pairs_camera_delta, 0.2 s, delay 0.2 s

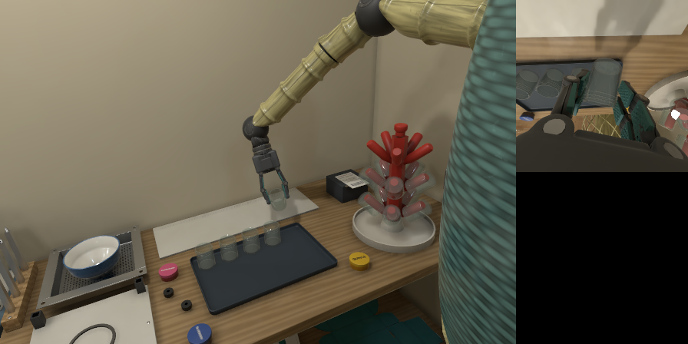R 62 78 1109, 30 95 5, 95 -30 0, 51. Camera 673, -9 -90 -42

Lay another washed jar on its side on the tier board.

position x=-31 y=-4 z=+25 rotation rx=+16.9 ry=+2.4 rz=+0.9 grip=-9
